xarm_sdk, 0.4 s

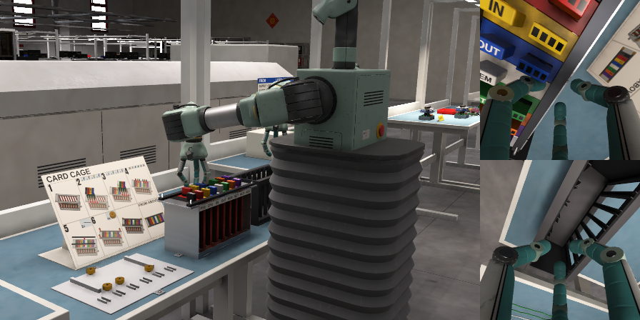R 466 -391 250, 1 1 -100, 100 -1 1, 30, tips 0 -23 147, 20 12 146, -20 11 147. L 539 27 190, -4 1 -100, 51 86 -1, 38, tips 0 25 147, 26 -15 146, -22 -12 147. Base. Camera -562 1376 627, 55 -81 -20, -83 -56 2
right.set_servo_cartesian([466.4, -390.5, 249.8, 179.6, -0.4, 89.5])
right.set_gripper_position(180)
right.move_thumb(0.0, -23.0, 146.5)
right.move_index(19.8, 11.7, 146.1)
right.move_middle(-20.1, 11.3, 146.7)
left.set_servo_cartesian([539.2, 26.8, 189.6, -179.3, -2.5, 149.4])
left.set_gripper_position(226)
left.move_thumb(0.0, 25.2, 146.7)
left.move_index(26.5, -15.2, 146.4)
left.move_middle(-21.9, -12.3, 146.9)
base.move(0.0, 0.0, 0.0)

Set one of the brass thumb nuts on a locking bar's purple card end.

right.set_servo_cartesian([466.3, -390.6, 249.8, 179.6, -0.4, 89.5])
right.set_gripper_position(181)
right.move_index(19.1, 11.6, 146.3)
right.move_middle(-20.4, 11.4, 146.8)
left.set_servo_cartesian([527.5, 70.4, 235.2, -179.6, -2.1, 155.0])
left.set_gripper_position(210)
left.move_thumb(0.0, 25.0, 146.7)
left.move_index(22.6, -13.0, 146.3)
left.move_middle(-21.8, -12.1, 146.9)
base.move(-0.2, -0.2, 0.0)
